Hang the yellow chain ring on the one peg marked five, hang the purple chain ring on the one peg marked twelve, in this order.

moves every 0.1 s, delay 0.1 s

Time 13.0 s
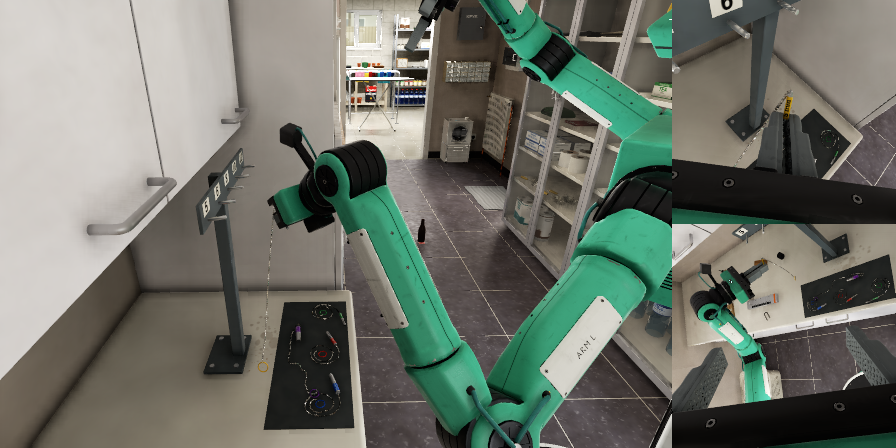C524 R539499474452573450495554584110e635513533 L476568412447554565576496565004e548613343

R502500500500499500500 L488445479515493506500e488488506
L490443484515493506500e486484506
L492442487514493505500e486480503
L493440492514493505500
L494439496513494505500
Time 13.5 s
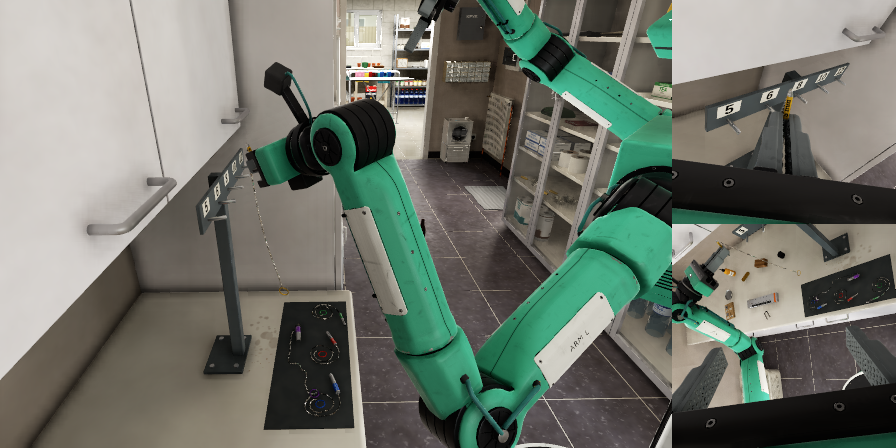C524 R539500475453573450494554584110e635514533 L470540402435531569568484572004e542606345

L496440500512494505500
L497440502512494505500
L498444502512494505500e493469495
L498450502510495505500
L499458503509496504500
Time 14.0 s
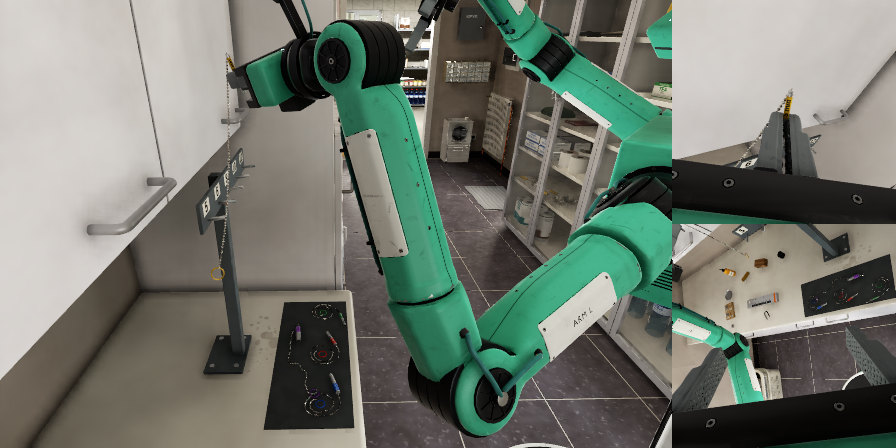C524 R539499475453573450494554584110e635514533 L466510401426511566562473574004e537588341

L500466502507497503500
L501475501505498502500
L501483500503499502500
L501491500
L502496501501500501500
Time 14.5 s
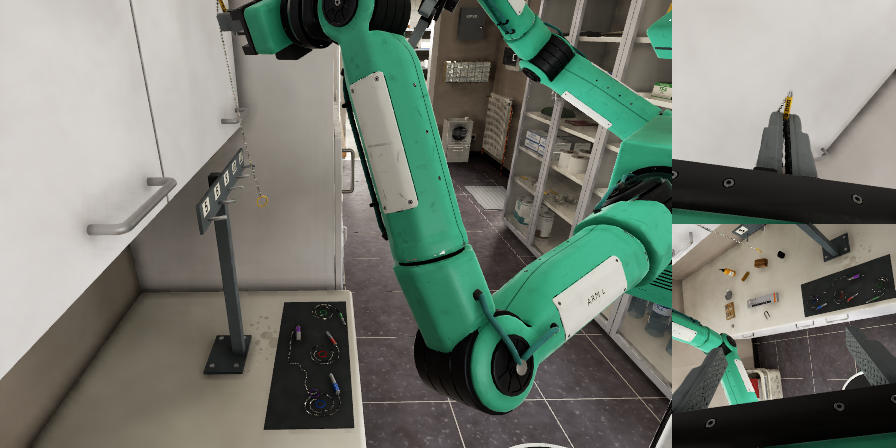C524 R539499475453573450494554584110e635514533 L465494402423500563560467573004e538576337

L502498501
hold
hold
hold
R504498500 L503499500
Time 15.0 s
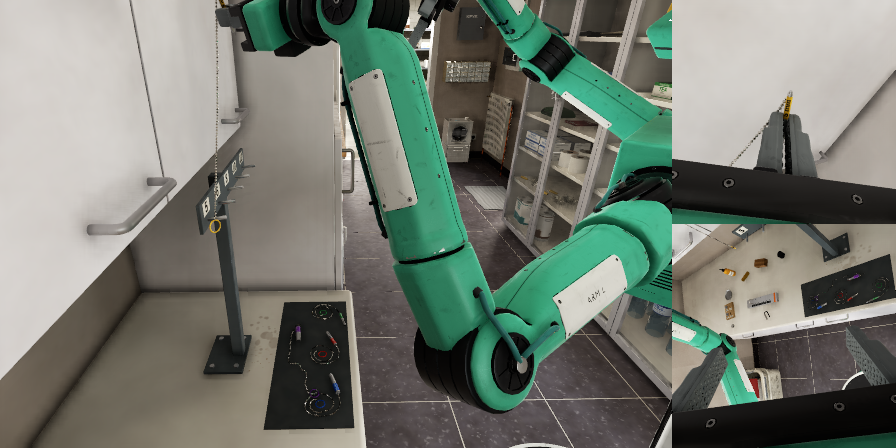C524 R539500475453573450494554584110e635514533 L465493402423499563560467573004e538576337

R505498500 L503500500
R505498500
hold
hold
hold
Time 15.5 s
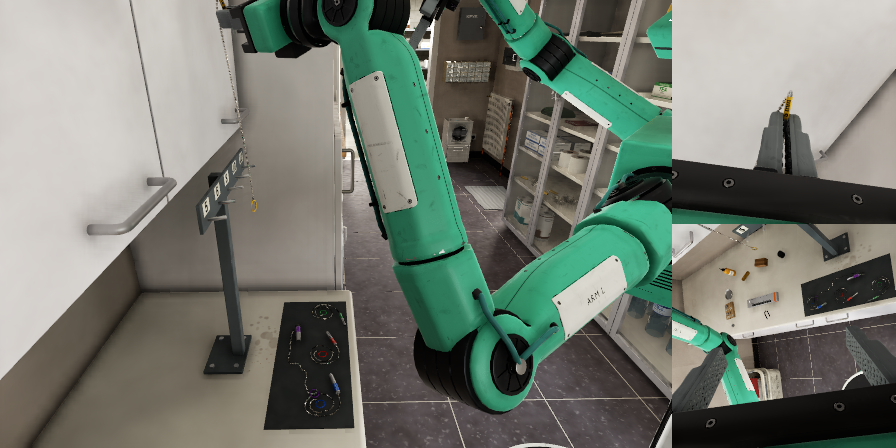C524 R540499475453573450494554584110e635514533 L465494402423499563560467573004e538576337

hold
hold
hold
hold
hold
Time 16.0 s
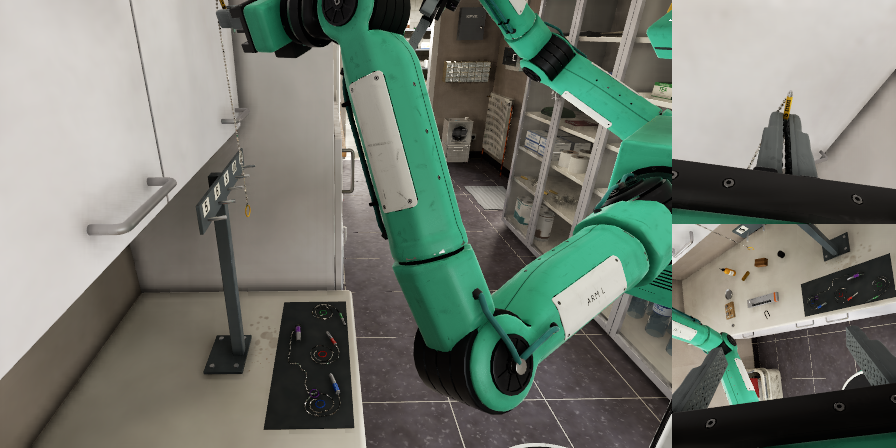C524 R540499475453573450494554584110e635514533 L465494402423499563560467573004e538576337

hold
hold
hold
hold
hold
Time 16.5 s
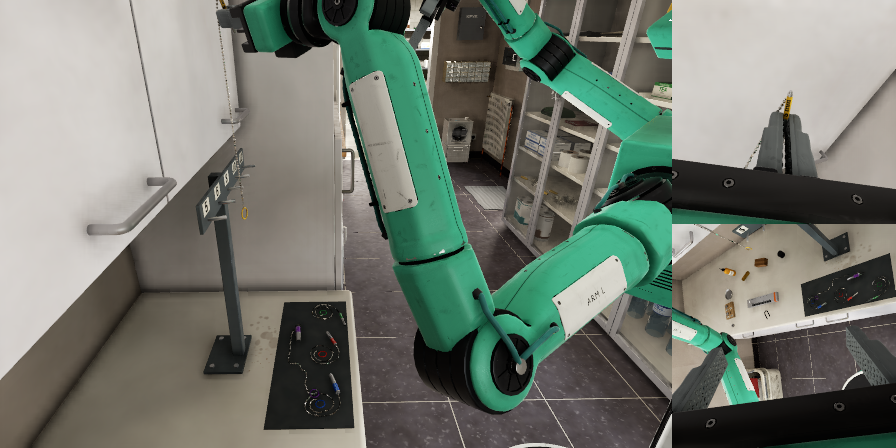C524 R540499475453573450494554584110e635514533 L465494402423499563560467573004e538576337

hold
hold
hold
hold
hold
